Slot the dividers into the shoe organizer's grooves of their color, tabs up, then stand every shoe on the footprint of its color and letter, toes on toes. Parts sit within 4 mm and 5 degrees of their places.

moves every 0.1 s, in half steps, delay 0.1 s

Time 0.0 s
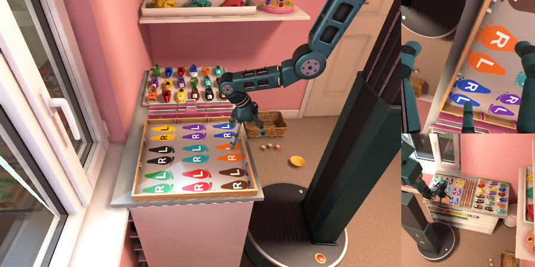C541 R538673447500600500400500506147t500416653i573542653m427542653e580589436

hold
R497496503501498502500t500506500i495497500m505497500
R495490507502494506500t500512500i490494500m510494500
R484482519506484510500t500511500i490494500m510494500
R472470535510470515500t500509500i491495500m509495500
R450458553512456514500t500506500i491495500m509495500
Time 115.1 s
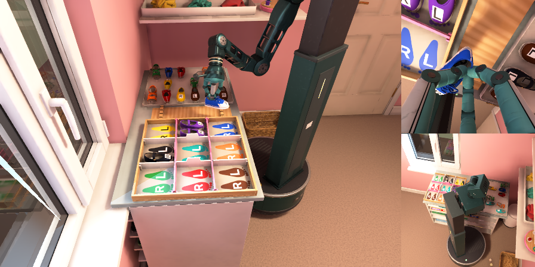C541 R509663500492600499501501600000t500490651i505503652m494503651e566641540

R518508382496464498500
R514508402497470500500
R508508433498478501500
R505508459497488500500
R503504482499494498500
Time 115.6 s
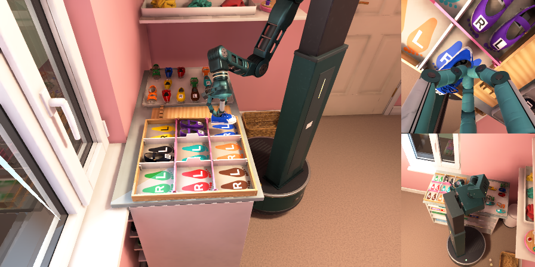C541 R514666472493600496472502596000t500490651i505503652m494503651e561636528

R500500494
hold
hold
R500522500498502501500
R501542502497502503500
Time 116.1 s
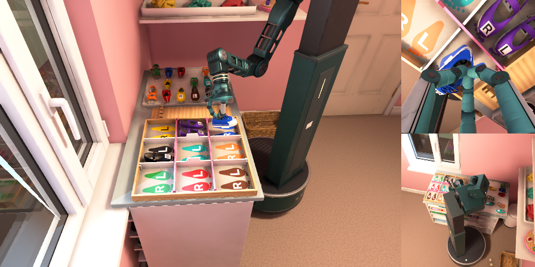C541 R514666470494600496469502595000t500490651i505503652m494503651e560635526

R503552503
R500546500
R500540500
R500530500
R500520500
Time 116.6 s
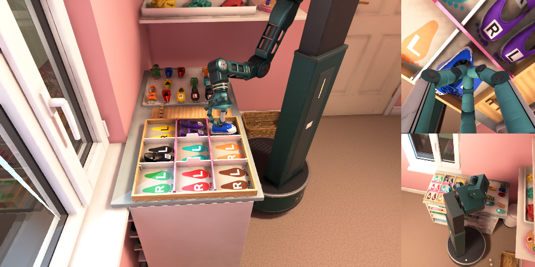C541 R514678470493600495470503595000t500490651i505503652m494503651e564638529

R500512500
R500508500
Rt500521487i473485478m526485479
R500502500t500508496i490494494m510494494
R501500502t500499500i501500500m499500500
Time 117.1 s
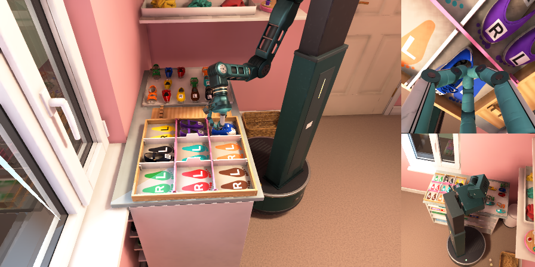C541 R514681470493600494470503595000t500490651i505503652m494503651e564638529

Rt500499500
Rt500499499i501501499m499501499
Rt500499499i501501499m499501499
Rt500495500i506503500m494503500
Rt500494500i507504500m494504500
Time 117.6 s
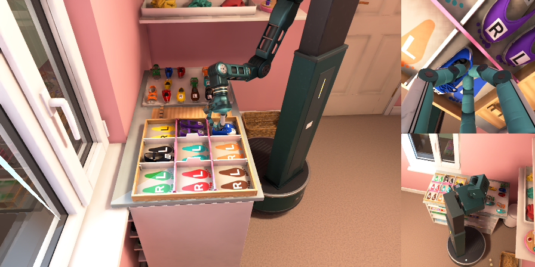C541 R514681470493600494470503595004t500487652i508504652m492505651e565638530

Ri506504501m494503501
Rt500500501
hold
hold
R498498501
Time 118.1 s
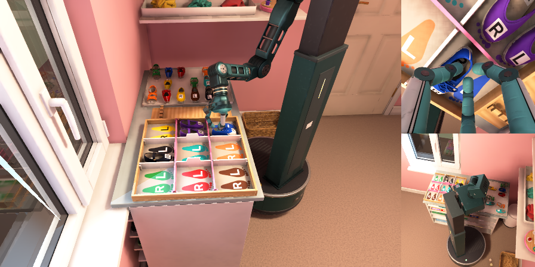C541 R514681470493600494470503595017t500482653i515508652m486508652e565638530

hold
hold
hold
R500496500
R497490500
R497482500
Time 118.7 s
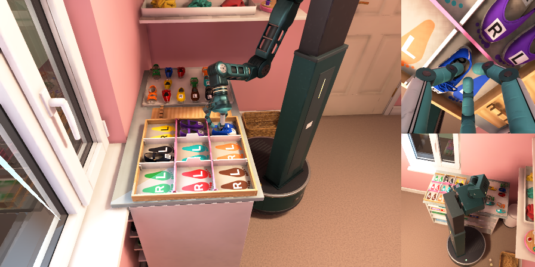C541 R514680470493600494470503595017t500483653i515508652m485508652e564638530

R500476500
R500468500
R498466501t500502500i499499500m501499500
R495472510500504500500t500505498i495497498m504498498
R490484525500510500500t500501500i499499500m501499500
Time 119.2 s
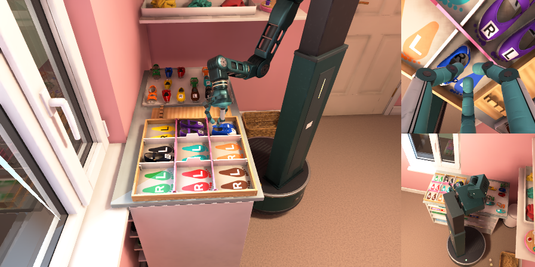C541 R514673471493600494470503595016t500484653i514508652m486508652e563637529

R478490548500522500500
R466492571502532499500
R455492596502542499500
R448492612500548497500
R445494620500552497500
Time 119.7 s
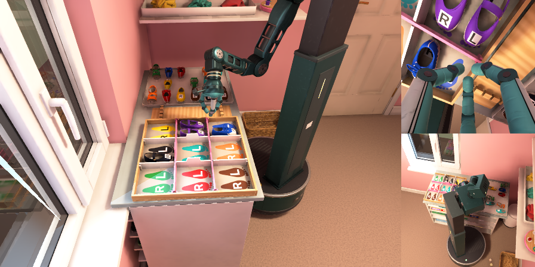C541 R505671488492600497496503600014t500484653i513508652m487508652e563639535

R443496622502552499500
R443496622502552499500
R443496622500554497500
R443498622500554497500
R443500622502552499500
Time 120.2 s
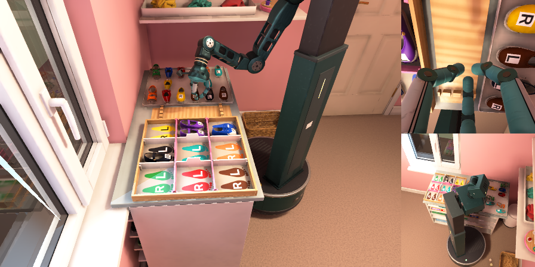C541 R491669520494600499543503590014t500484653i513508652m487508652e561640545

R442498620502552499500
R443500622500554497500
R443500622500552497500
R443502622500552497500
R443500622502552499500
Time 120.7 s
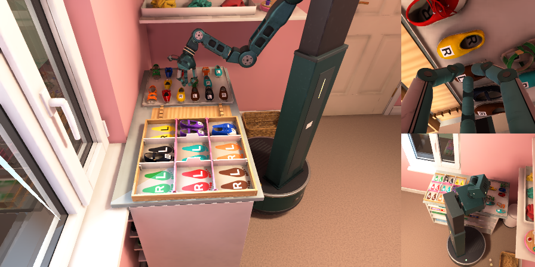C541 R476670551497600501579502561014t500484653i513508652m487508652e554636555

R443502622500554500500
R443502622500554500500
R443504622500552500500
R442504620500552500500
R444506616499550498500
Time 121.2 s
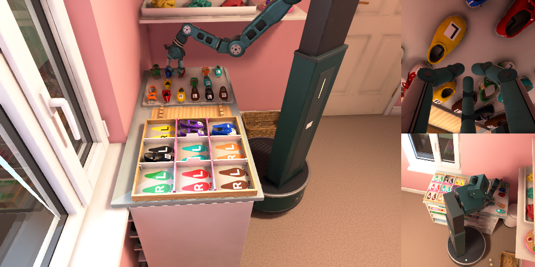C541 R461670583500600501599500517014t500484653i513508652m487508652e542628566

R452508598498542501500
R463510576500534503500
R476510546501522502500
R487504524501512502500
R494502508
